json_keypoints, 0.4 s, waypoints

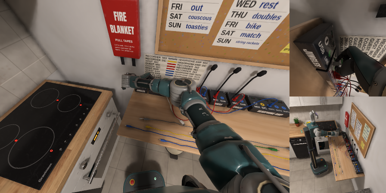R 662 -131 986, -15 -75 -65, 96 -27 9, 5, tips 9 35 123, 16 65 126, 7 45 63, -10 43 56, -22 42 51. Base. Head -7 52. Camera 130 -11 1537, 61 -7 -79, -12 -99 0
{"arm": {"points": [680.3, -41.5, 1063.7, 650.4, -127.7, 984.7, 673.9, -134.4, 987.0], "thumb": [9.4, 35.1, 123.1], "index": [16.0, 64.6, 126.2], "middle": [6.7, 44.7, 62.5], "ring": [-9.8, 42.7, 55.6], "little": [-22.0, 42.2, 50.5]}, "base": [0.0, 0.0, 0.000], "head": [-0.121, 0.900]}

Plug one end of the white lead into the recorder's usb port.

{"arm": {"points": [680.7, -41.6, 1063.5, 647.1, -126.7, 984.2, 678.1, -135.6, 987.2], "thumb": [13.9, 28.1, 124.1], "index": [15.0, 66.2, 125.1], "middle": [6.7, 44.6, 71.0], "ring": [-9.7, 41.0, 62.4], "little": [-21.1, 39.7, 56.3]}}
